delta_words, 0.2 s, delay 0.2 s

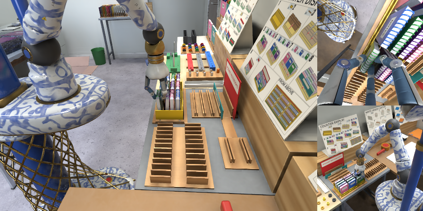R -22 412 700, 2 100 1, 100 -2 -9, 20, tips 0 -19 149, 14 11 147, -14 11 146. Base. Camera 507, -3 55 83, 100 6 0

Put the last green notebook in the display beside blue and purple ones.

R right 3 up 25 open 8t500498499i504502500m496502500 B500500500
